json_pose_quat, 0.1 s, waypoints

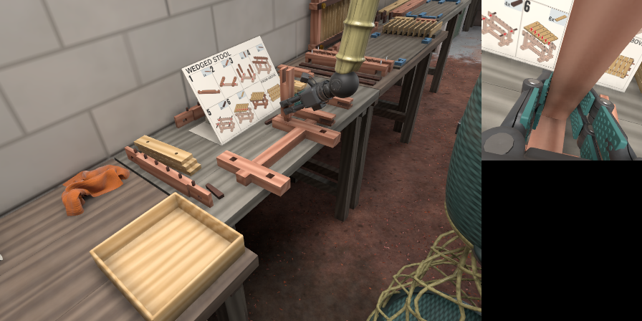R 740 -105 904, 85 4 -52, 4 -100 0, 36. Base. Camera 90 738 1438, 61 -54 -59, -71 -70 -10
{"arm": {"position": [0.740, -0.105, 0.904], "rotation": [0.011, -0.872, -0.019, -0.489], "gripper": 0.036}, "base": [0.000, 0.000, 0.000]}

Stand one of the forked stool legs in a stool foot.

{"arm": {"position": [0.740, -0.105, 0.901], "rotation": [0.008, -0.872, -0.018, -0.488], "gripper": 0.000}, "base": [0.000, 0.000, -0.001]}
